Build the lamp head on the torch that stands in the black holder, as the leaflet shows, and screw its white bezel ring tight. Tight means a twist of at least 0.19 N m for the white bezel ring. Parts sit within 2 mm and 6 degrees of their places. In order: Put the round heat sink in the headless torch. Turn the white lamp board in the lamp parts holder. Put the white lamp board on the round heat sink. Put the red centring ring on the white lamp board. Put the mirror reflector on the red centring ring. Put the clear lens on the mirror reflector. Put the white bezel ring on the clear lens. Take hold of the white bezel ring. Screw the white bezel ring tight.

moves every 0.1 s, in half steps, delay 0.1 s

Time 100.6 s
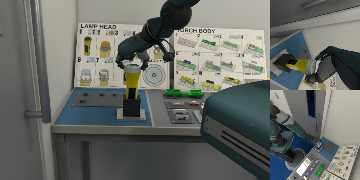C520 R500549438507577563401500511034t515513625i515579626m506544573e556431372

R497494514437558517500t501511499i501489499m500500497
R499494515427580528500m500500497
R504496514433588535500m500500497
R506498513445592543500m500500497
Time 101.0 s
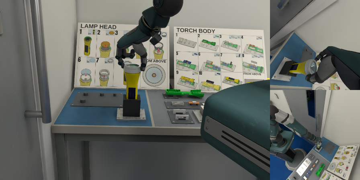C520 R500549439513595528411499545033t514513624i516578626m506544569e557430373

R509500510454594550500
R513502506463594559500m500500497
R516504503471590566500
R515506499483582576500
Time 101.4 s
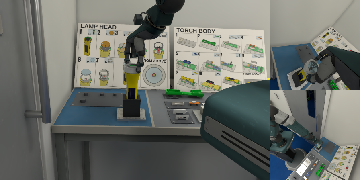C520 R501549439483598493458499591033t514513624i516578626m506544566e559430374

R516508497491570577500t504512499i500489499m500501498
R511504498497542554500
R506502500499516523500
R502500501
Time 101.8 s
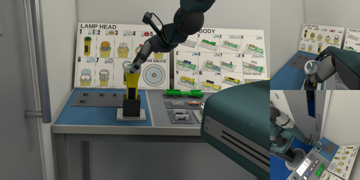C520 R501550439438579503506500600033t515513625i515578626m506545563e558432377

R502500501500500500500
hold
R500498500
hold
Rt501506499i500495499
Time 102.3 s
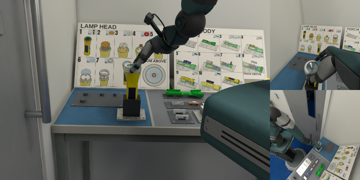C520 R502550439437577504507500600033t515513625i515578626m506545563e558432377

R500500500501498498500t501500500i500499500
R498500499500496494500t500498500i500502500
R497498501498492487500t500496500i500504500
R493496502502476469500t500495500i500507500m500499503
R489494502506452445500i501505500m500499507
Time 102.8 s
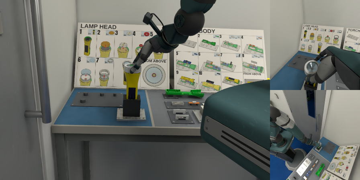C520 R502550439440580502504500600037t515511624i515581626m506545563e558431376

R487494502512432432500t500499500m500498507
R487494500519420432500t500501500m500500506
R488498498527414439500i500499500m500500505
R487498494537410447500
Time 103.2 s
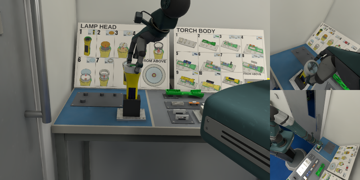C520 R501549439481598493461499592041t515508624i516586626m506543571e559430374

R491500490545410454500
R494502487553412461500
R497504484562416466500
R499506483572424474500
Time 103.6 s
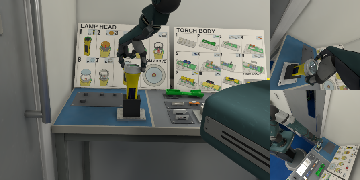C520 R500549439512596524413499550040t515509624i515585626m506543574e557430373

R501506485561444482500
R503504492532472492500
hold
R500500500
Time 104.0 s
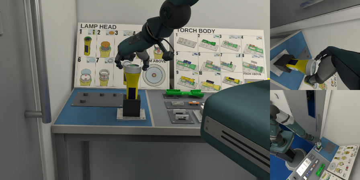C520 R500550438507578563401500511040t515509624i515585626m506543574e556431372

R500498500500500500500
hold
R500500500
Rt500504500i500496500
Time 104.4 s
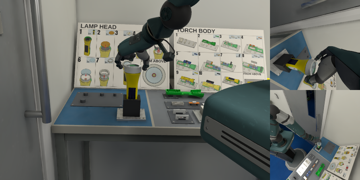C520 R500550438507577563401500511040t515509624i515585626m506543574e556431372

hold
Rt500504500i500496500
Rt500504500i500495500
Rt500499500i500495500
Rt500501500i500499500
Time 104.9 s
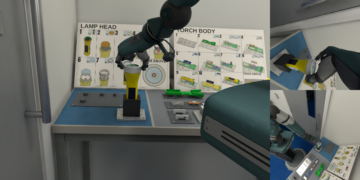C520 R500550438507577563401500511034t515512625i515580626m506543574e556431372

Rt500506499i500496499m500500499
Rt500511499i500493499m500500497
R501498504482516504500t501511499i501491499
R498496512449544513500t500511499i501488499m500500497
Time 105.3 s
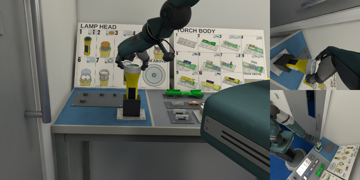C520 R500550438508578562401500512033t515513624i515579625m506543572e556431372

R499494515429570523500t501511499m500500497
R501494515430584531500m500500497
R504496514440590539500m500500497
R509498511449594546500
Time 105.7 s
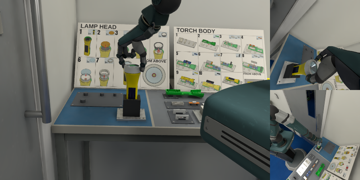C520 R500549439510598515419499559033t514513624i515578625m506543568e557430373

R512500508459594554500m500500497
R515502505468592563500
R516504501478586571500t503512499m500500497
R516508497486578580500
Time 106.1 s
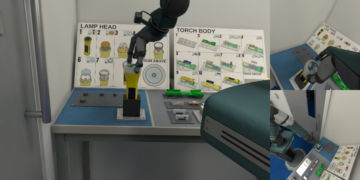C520 R501549439470595493474499596033t514513624i515578626m507544565e559430374

R514506496492558567500
R509504499497528535500m500501499
hold
hold
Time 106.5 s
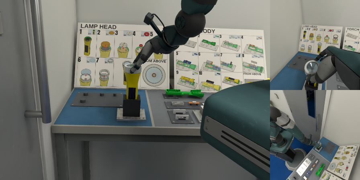C520 R502550439437577504507500600033t515513624i515578626m507544563e558432377

Rt501508499i500492499
R499500502499498496500t500503500i500497500
R497498501499494491500t500499500i500501500
R496498501500486481500t500497500i500503500
R491496503504464457500t500495500i500505500
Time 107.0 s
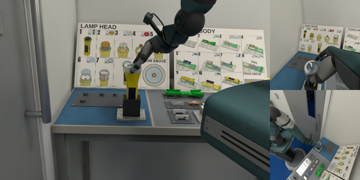C520 R502550439439579503505500600035t515512624i515579626m507544563e558432377

R488494504509440436500
R487492502517424430500t500498500i500503500m500499503
R486494497524418436500m500500506
R487498494532414443500t500501500m500500506
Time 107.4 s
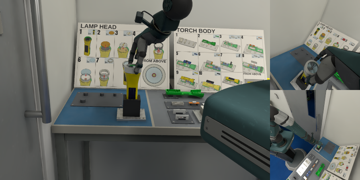C520 R501550439475597493468499595041t515508624i515584626m507544564e559430374

R488500492540410450500m500500506
R493502489548410457500m500500505
R496502486557414462500m500500504
R499506483567420470500
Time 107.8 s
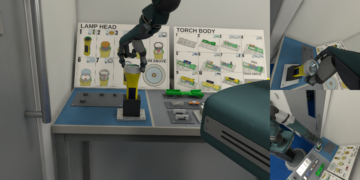C520 R500550439511598518417499556041t515508624i515584626m507544572e557430373

R501506484570430479500
R501504490548458489500m500500501
R499502496520484496500
hold
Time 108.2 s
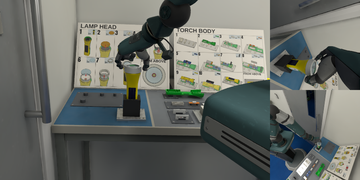C520 R500550438508578562401500512041t515509624i515584626m506544574e556430372

R500500500
Rt500505500i500496500
hold
Ri500496500
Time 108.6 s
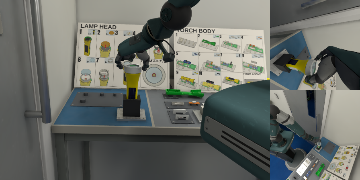C520 R500550438507577563401500511037t515511624i515582626m506544574e556431372

Rt500504500i500495500
Rt501500500i500499500
Rt501504500i501496500m500500499
Rt501508499i501492499m500500497
Rt501511499i501490499
R499500502494504500500t500510499m500500497
R499498508466528507500t500512499i500489499m500500497
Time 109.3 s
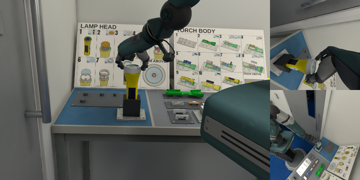C520 R500550438507577563401500511033t515513624i516579625m506544572e556431372

R498494512437558517500m500500497
R499494515427578528500t502512499m500500497
R503496516433588535500
R506498513444594542500t503511499m500500497
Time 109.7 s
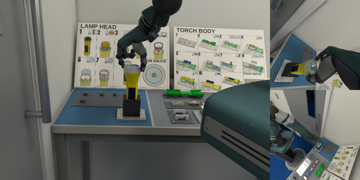C520 R500550439512597522415499552033t514513624i515579626m507544568e557430373

R511500510454594550500
R513502506466594558500t502512499m500500497
R516504503473590567500
R515506499483582576500
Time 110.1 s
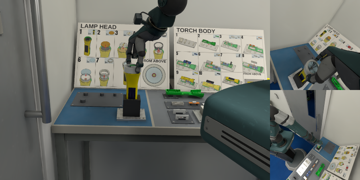C520 R501550439477597493466499594033t514513624i515578626m507544565e559430374

R516508497489570576500m500501498
R511506498495542551500
R506502500499516521500
hold
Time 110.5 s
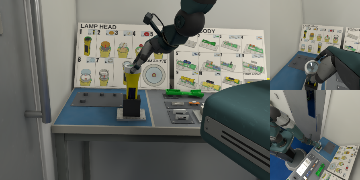C520 R502550439437578504506500600033t514514624i515579626m507545563e558432377

hold
Rt502508499i501492499
R499500502499498496500t500503500i500497500
R497498501499494489500t500499500i500501500
R495498503500486481500t500497500i500503500
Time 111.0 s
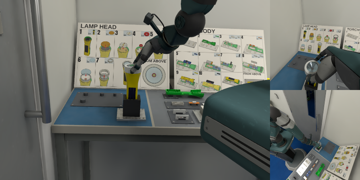C520 R502550439438579503506500600034t514513624i515579626m507545562e558432377

R491496503504466457500t500495500i500505500
R488496504508442437500t500495500i500506500m500499505
R487494502517424430500t500497500i500503500m500498507
R486494497524416434500t501500500m500499508
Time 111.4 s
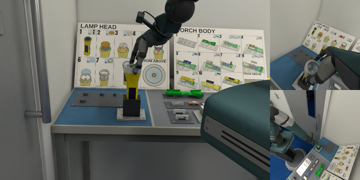C520 R501550439469595493475499597042t514508624i515585626m507544565e559431375

R487496494532412443500m500500506
R491500490540410450500m500500505
R493502489548412457500
R494502485556414464500
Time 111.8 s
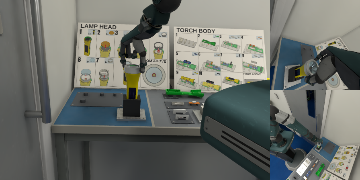C520 R500550439509599512422499563041t515508624i515585626m507543573e558431374

R499506485567420470500
R501506484571430477500
R502504488549458487500
R499502496520484496500
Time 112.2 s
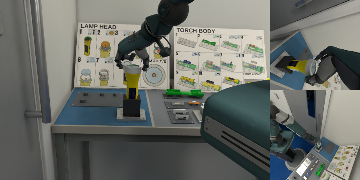C520 R500550438508580560401500514041t515508624i515585626m507543574e556430372

hold
R500500500
Rt500505500i500496500
hold
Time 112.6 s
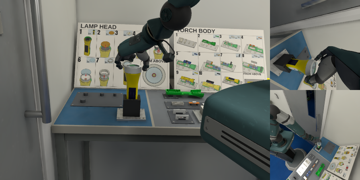C520 R500550438507577563401500511040t515509624i515585626m507543574e556431372

Ri500496500
Rt500504500i500496500
Ri500495500
Rt500502500i500497500
Rt500509499i501490499m500500498
Rt501517497i502483497m500500497
R499500502496504501500t501520497i502481497m500500497
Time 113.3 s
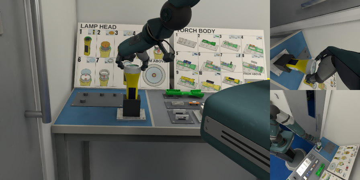C520 R500550438507577563401500511032t515514624i515579626m507543573e556431372

R498498506475520504500t501522496i502479496m500500497
R499496510453540509500m500500497
R500494513444554517500m500500497
R500496513447562520500t503521497m500500497
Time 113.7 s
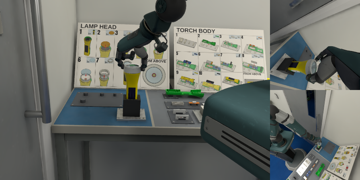C520 R500550438513590543405500530031t514514624i515578625m507543569e557430372

R502498511454564525500
R505498510459566528500m500500497
R506500508465564530500
R506500506471560530500
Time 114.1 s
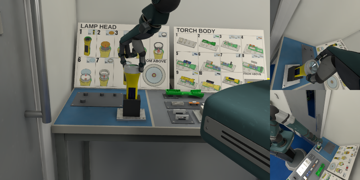C520 R500550439506600506428500569032t513514624i515578625m507543566e557431374

R508500507477556530500t506522496m500501498
R511500506481552532500
R511502504485546531500
R511502504488542530500t510522497m500501499
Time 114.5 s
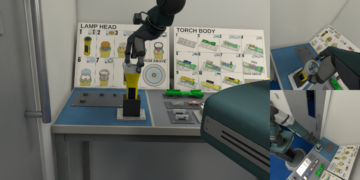C520 R500550439483598492459500591032t510514624i516578625m507544563e558430374

R509502503494526519500
R507502504497512508500t514522497
Rt516522497
hold
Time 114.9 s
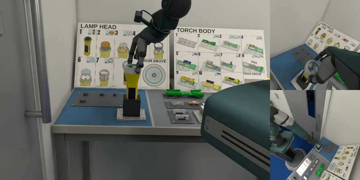C520 R501550439471595492473500596032t507515624i516578626m507545563e559430374

Rt512516498i500485497
Rt504506500i500495500
Rt499499500i500501500
Rt499497500i500503500
Rt500495500i500505500
Rt505491500i500509500m500499505
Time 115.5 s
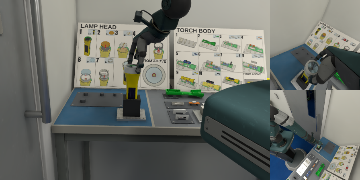C520 R501550439471595492474500596035t507513624i516580626m507545563e559430374

Rt506493501i499506500m500498507
Rt506497501m500498507
R500498500i499500500m500500506
R500488500t503501500m500500505
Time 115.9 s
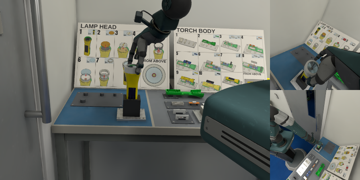C520 R501550439471595492474500597046t512505624i516588626m507543569e559430374

R500476500
R501464498504496499500
R501456498511492499500
R499454497518486498500
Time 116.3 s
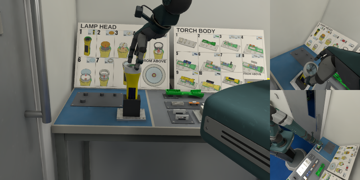C520 R501545439471595493473499596044t515506624i515588626m507543574e561429371

R499454497526480498500
R497454495535476497500
R498456493539474496500
R498458493540474494500
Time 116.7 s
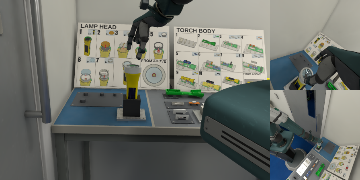C520 R501536439472596506460483590044t515506624i515588626m507543574e566426365

R498460493540476494500
R498468493534482494500
R499476496525486496500
R499488497513494498500
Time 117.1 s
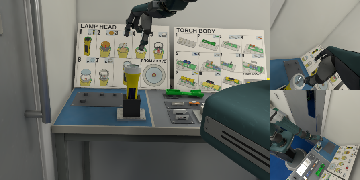C520 R501528439474592528445462575044t515506624i515588626m507543574e570425359

hold
hold
R500500500500500500500
hold
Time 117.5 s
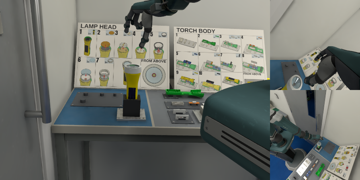C520 R501526438473591533443458571044t515506624i515588626m507543574e571424358

hold
hold
hold
hold
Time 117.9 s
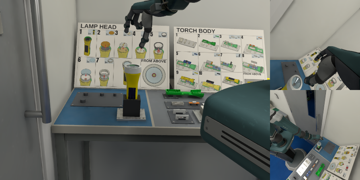C520 R501526438474591533443458570044t515506624i515588626m507543574e571424358

hold
hold
hold
hold
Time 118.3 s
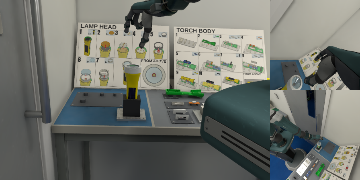C520 R501526438474591533443458570044t515506624i515588626m507543574e571424358

done
